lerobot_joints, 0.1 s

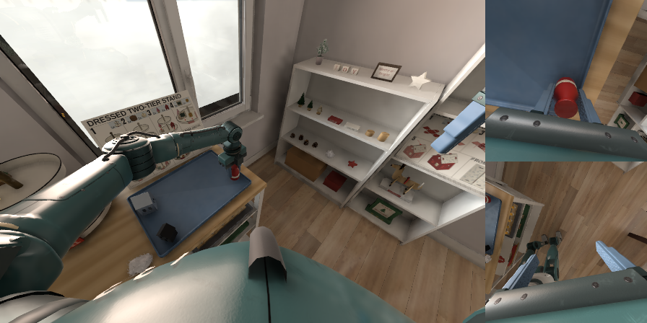R joints 129 73 -93 115 -63 115 -132, 328 -332 424, 0 0 -100, 0 -100 0, 110. L joints 71 14 -89 56 77 -76 94, 564 94 42, 1 -1 -100, 77 -63 1, 41. Torso joints 470. Base. Head 6 46. Camera 109 9 579, 69 7 -72, 11 -99 0
{"right_j1.pos": 129.5, "right_j2.pos": 72.7, "right_j3.pos": -93.2, "right_j4.pos": 115.0, "right_j5.pos": -63.0, "right_j6.pos": 115.5, "right_j7.pos": -131.8, "right_grip.pos": 100, "left_j1.pos": 71.0, "left_j2.pos": 13.6, "left_j3.pos": -89.4, "left_j4.pos": 55.7, "left_j5.pos": 76.9, "left_j6.pos": -75.9, "left_j7.pos": 94.3, "left_grip.pos": 38, "t1.pos": 469.5, "forward.pos": 0.0, "left.pos": 0.0, "turn_left.pos": 0.0, "pan.pos": 6.0, "tilt.pos": 45.8}

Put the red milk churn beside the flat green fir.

{"right_j1.pos": 129.5, "right_j2.pos": 72.8, "right_j3.pos": -93.2, "right_j4.pos": 115.1, "right_j5.pos": -63.1, "right_j6.pos": 115.4, "right_j7.pos": -131.8, "right_grip.pos": 100, "left_j1.pos": 71.5, "left_j2.pos": 13.8, "left_j3.pos": -89.9, "left_j4.pos": 56.1, "left_j5.pos": 77.4, "left_j6.pos": -75.9, "left_j7.pos": 94.6, "left_grip.pos": 29, "t1.pos": 469.9, "forward.pos": 0.0, "left.pos": 0.0, "turn_left.pos": 0.0, "pan.pos": 6.0, "tilt.pos": 45.7}
